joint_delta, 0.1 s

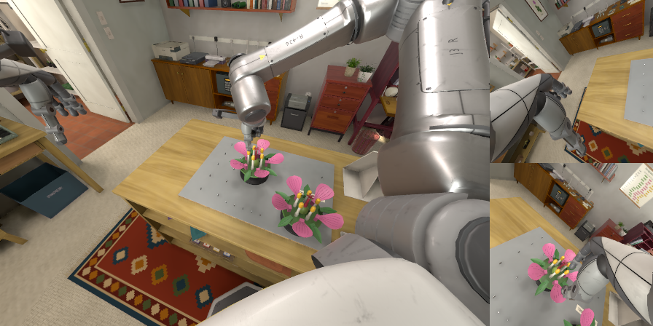R joints 114 67 -111 122 -107 77 -64, 533 -241 315, -1 2 -100, 80 -60 -2, 25, tips 14 22 134, 17 79 135, 7 47 80, -11 43 71. L joints 79 66 -45 129 74 -99 76, 587 192 483, 0 0 -100, -100 0 0, 104, tips 9 10 133, 25 -112 135, 6 -113 135, -11 -113 131. Torso joints 836. Base. Head -25 47. Camera 129 -33 694, 62 -29 -73, -42 -91 0

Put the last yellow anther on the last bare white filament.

done
